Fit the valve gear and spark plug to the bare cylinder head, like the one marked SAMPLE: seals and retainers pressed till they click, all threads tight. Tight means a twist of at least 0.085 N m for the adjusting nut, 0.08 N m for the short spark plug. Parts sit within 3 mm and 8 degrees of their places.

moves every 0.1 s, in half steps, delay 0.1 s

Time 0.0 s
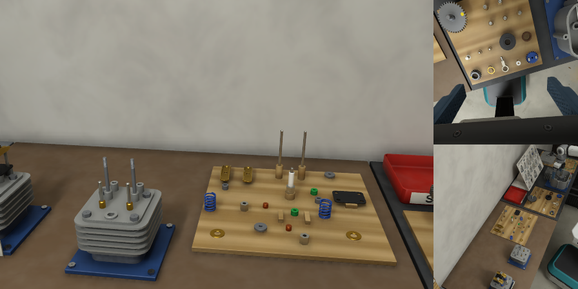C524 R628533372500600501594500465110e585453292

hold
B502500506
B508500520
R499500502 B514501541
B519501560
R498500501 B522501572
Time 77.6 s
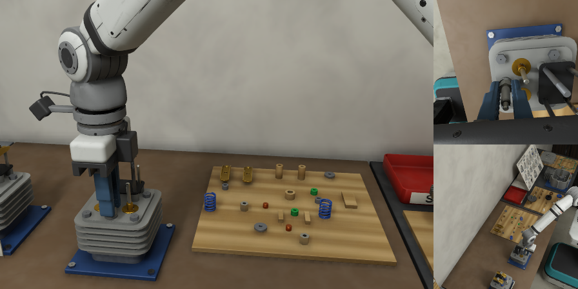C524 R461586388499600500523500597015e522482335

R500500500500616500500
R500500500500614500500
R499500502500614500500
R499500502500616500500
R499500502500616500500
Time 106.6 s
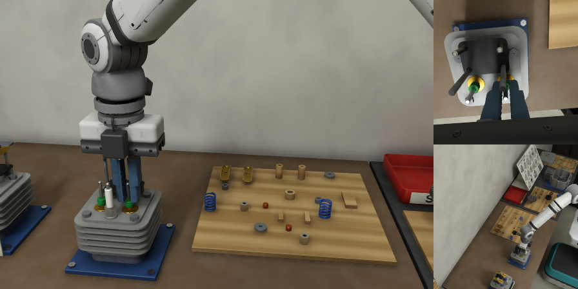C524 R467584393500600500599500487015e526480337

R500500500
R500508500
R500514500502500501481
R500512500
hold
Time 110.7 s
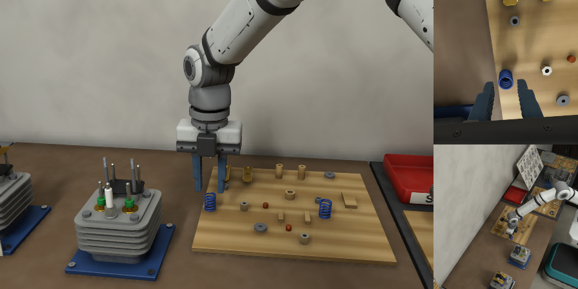C524 R498600426500600501599500487031e537491358

R500526500
R500514500
R500506500
hold
R500498500500500500479
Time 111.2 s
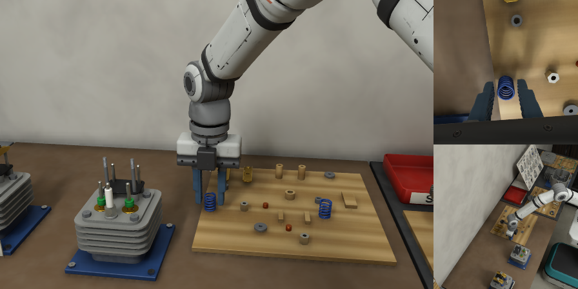C524 R497605426500600501599500487031e536494359

R500498500
hold
hold
hold
hold
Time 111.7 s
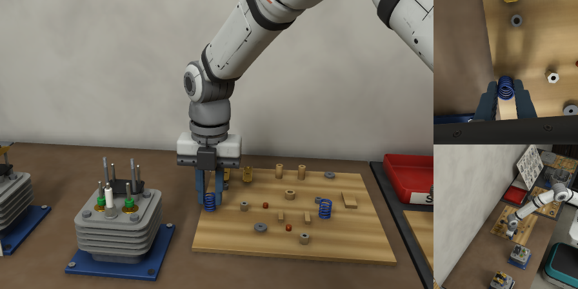C524 R497605426500600501599500487021e536494359

R500480500
R499456498
R490426491
R478404482
R462392471
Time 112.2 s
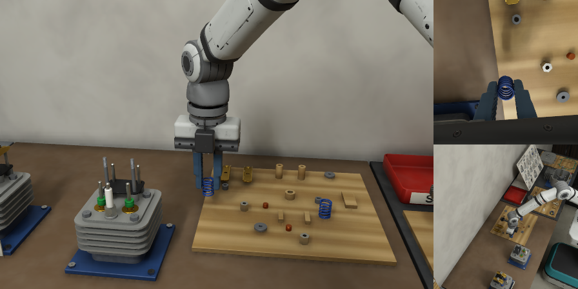C524 R496594425500600501599500487021e537490356

R448394461
R437404452
R428416445
R419426439
R415440433
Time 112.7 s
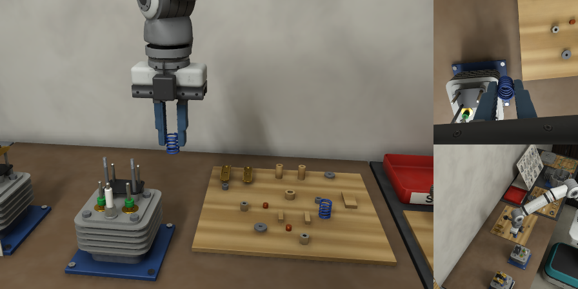C524 R480568413500600501599500487021e535480344

R411462432
R410486434
R426520445
R448546461
R475552479
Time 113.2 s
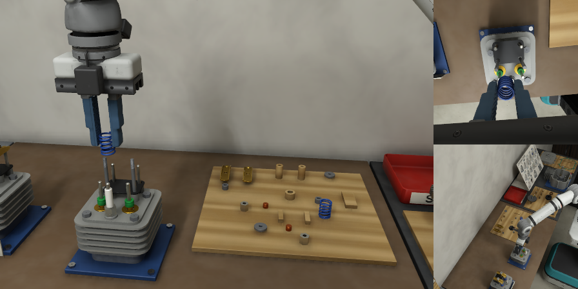C524 R459565396500600501599500487021e525480336

R490542491
R497522497
hold
hold
R502500501
hold
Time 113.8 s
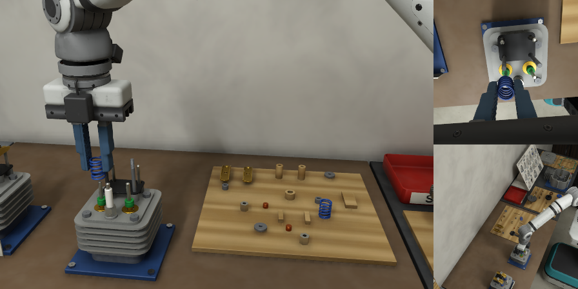C524 R456572394500600501599500487021e522483336

hold
R500504500
R500510500
R500512500
R500514500
R502524501
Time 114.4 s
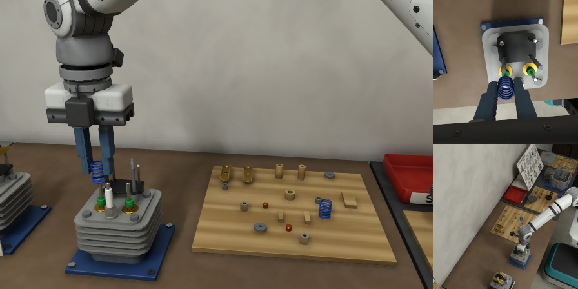C524 R456574394500600501599500487021e522483337

R500536500
R500540500
R500538500
R501528498
R500518500
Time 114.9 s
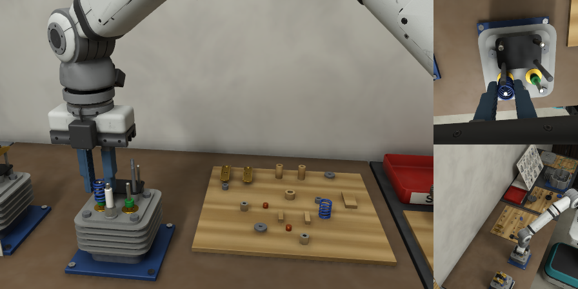C524 R456582394500600501599500487021e520486338

hold
hold
R500500500500498500510
R500500500500498500508
hold
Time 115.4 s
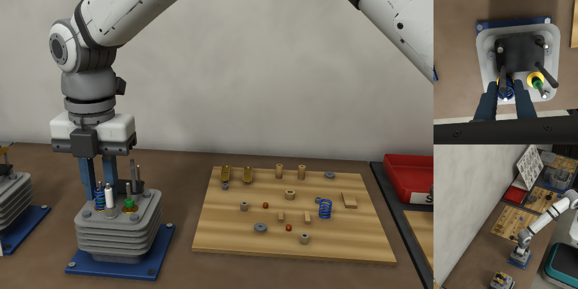C524 R456585394500600501599500487021e519487339

hold
R500496500
R500482500
R502462501
R506436502
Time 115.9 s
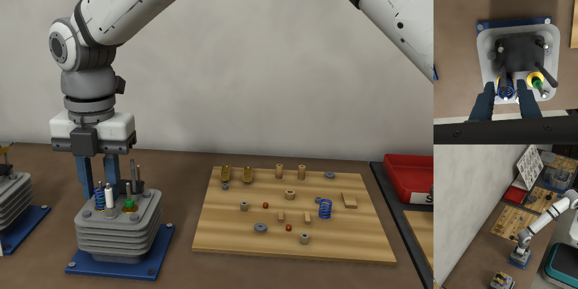C524 R456583394500600501599500488029e520486338

R515422504
R542428512
R572448518
R599474525
R612494531
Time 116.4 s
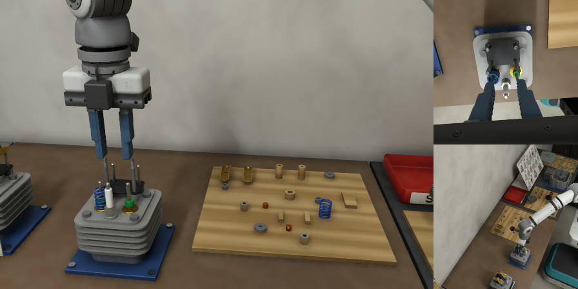C524 R465567397499600501599501488029e528478336

R618510532
R618520532
R616528532
R614534531
R612540531
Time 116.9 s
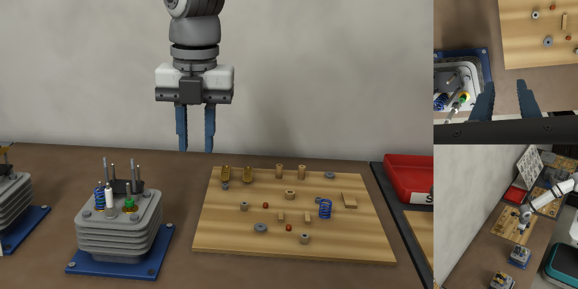C524 R496570405499600501599501488029e543470337

R612542531
R612544529
R611548528
R608552529
R604556528
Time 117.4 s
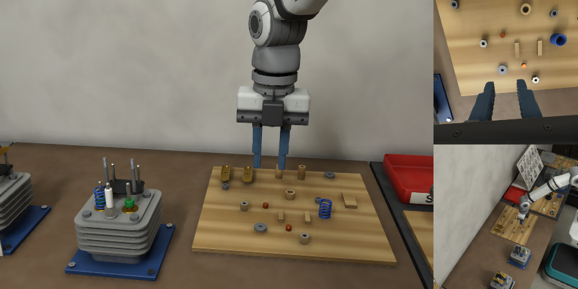C524 R526582413499600501599501488029e555470343

R596558526
R585558523
R558548516
R531534506
R512518501
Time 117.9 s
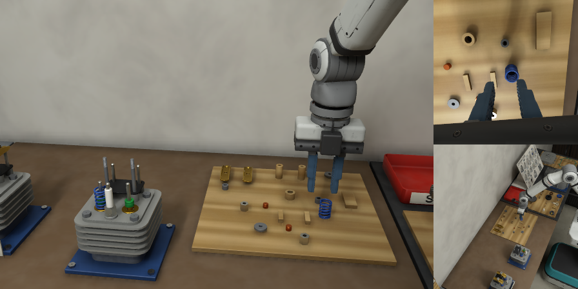C524 R549596420500600501599500488029e564475352

hold
hold
hold
R500514500
R500528500
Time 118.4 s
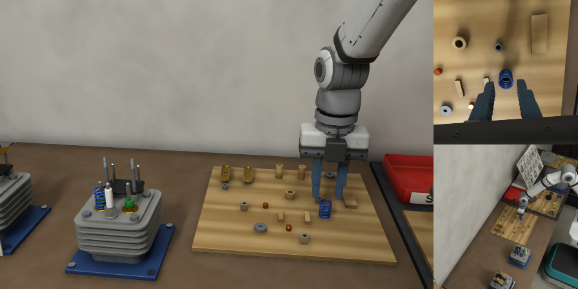C524 R551599420500600501599500488029e564476354

R500534500
R500526500
R500514500
hold
R500500500
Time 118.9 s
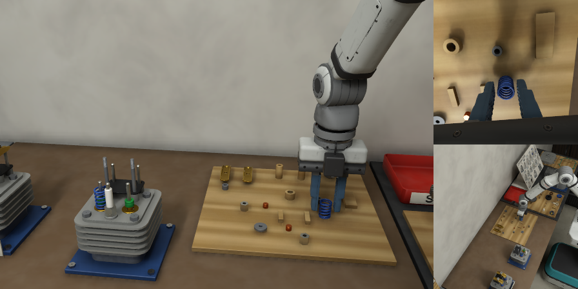C524 R551605420500600501599500488029e563479357

R500500500500502500481
hold
R500500500500500500500
hold
hold
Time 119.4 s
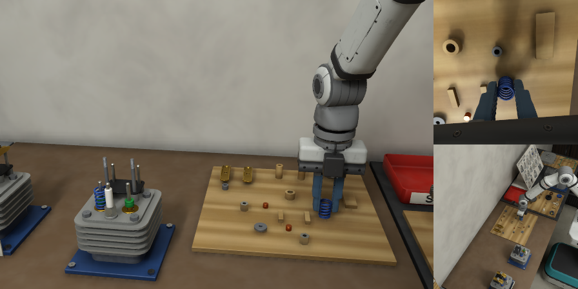C524 R551606420500600501599500487022e563480357

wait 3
R497480497
R487460494
R462442488
R433432480
R410432471
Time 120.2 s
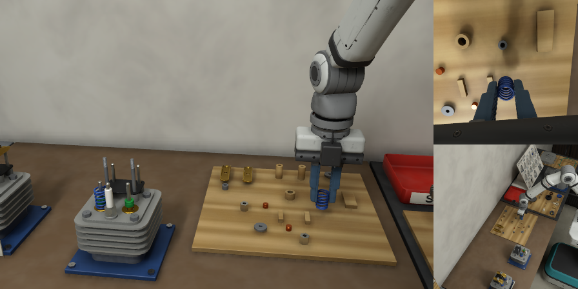C524 R547598419500600501599500487021e562476353

R399438466
R394446465
R391452466
R390456464
R388460463
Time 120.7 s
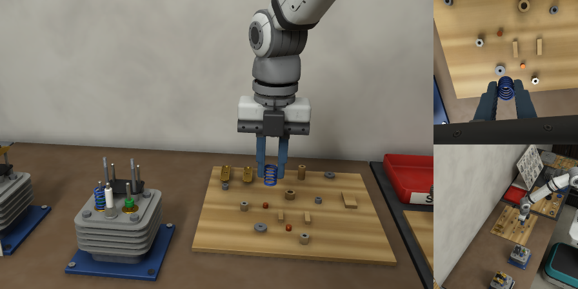C524 R520582410500600501599500487021e552470342

R386464463
R386468463
R386470463
R386474463
R389482466
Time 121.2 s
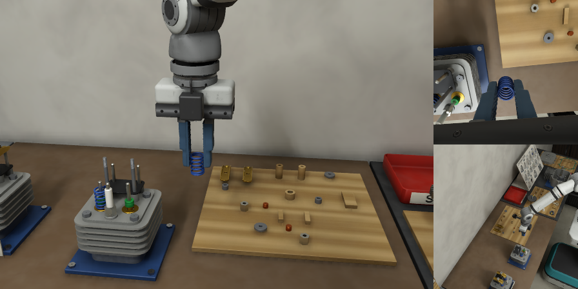C524 R490573400500600501599500487021e540471335

R401492469
R428504476
R456510486
R483508495
hold
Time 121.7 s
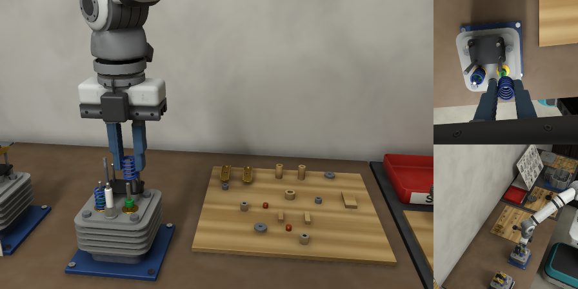C524 R468572393500600501599500487021e529476334

hold
R501500498
hold
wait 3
R502506501
R502510501
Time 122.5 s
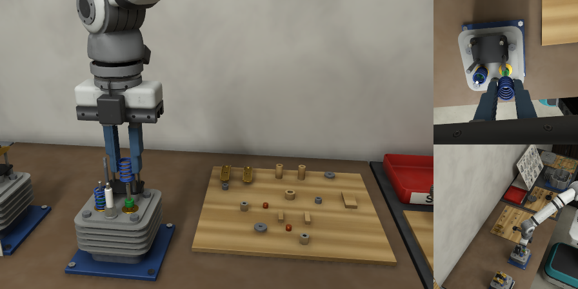C524 R467572393500600501599500487021e529476334

R502512501
R500514500
R500524500
R500534500
R500540500
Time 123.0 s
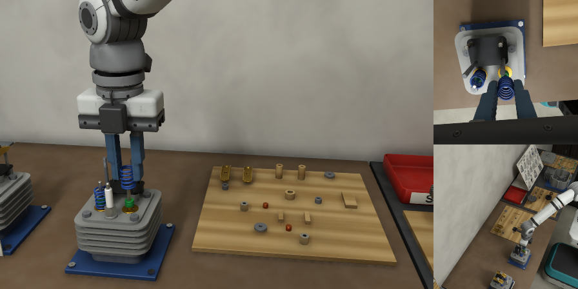C524 R467576393500600501599500487021e528477335

R501538498
R501528498
R500516500
R500506500
R500502500
